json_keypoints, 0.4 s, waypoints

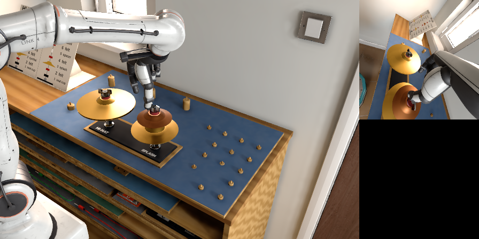R 521 -39 196, 1 1 -100, 45 89 2, 52, tips 26 14 177, 21 113 178, 8 61 105, -14 57 94, -30 55 84. Base. Camera -180 -644 752, 68 45 -58, 56 -83 2
{"arm": {"points": [519.2, -40.7, 316.2, 504.7, -71.2, 195.6, 537.0, -7.2, 196.8], "thumb": [25.9, 14.2, 176.6], "index": [21.5, 113.0, 177.8], "middle": [8.4, 61.4, 105.1], "ring": [-14.1, 57.0, 93.7], "little": [-30.0, 55.4, 84.4]}, "base": [0.0, 0.0, 0.000]}

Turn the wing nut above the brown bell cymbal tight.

{"arm": {"points": [536.4, -44.1, 315.6, 525.0, -70.2, 194.8, 551.4, -13.1, 196.4], "thumb": [21.2, 22.8, 176.1], "index": [21.5, 113.5, 177.6], "middle": [8.3, 61.4, 104.8], "ring": [-14.2, 57.5, 93.2], "little": [-29.7, 55.3, 84.3]}, "base": [0.1, 0.1, 0.000]}
